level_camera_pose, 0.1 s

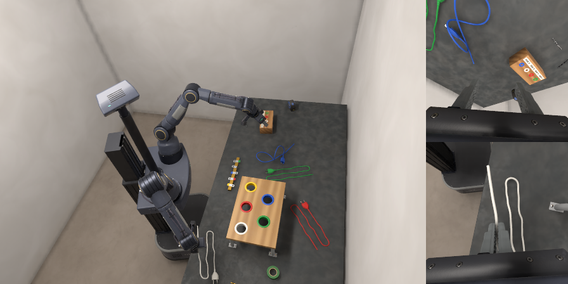R -318 1527 606, 0 96 28, 100 -1 3, 4. L 88 1383 1295, 37 90 24, -54 0 84, 64. Camera 2440, -12 76 64, 99 15 0
R420882401500596528600499503004 L522846574537590524446500584064

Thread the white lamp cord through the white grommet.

R422868402499597522599499511000
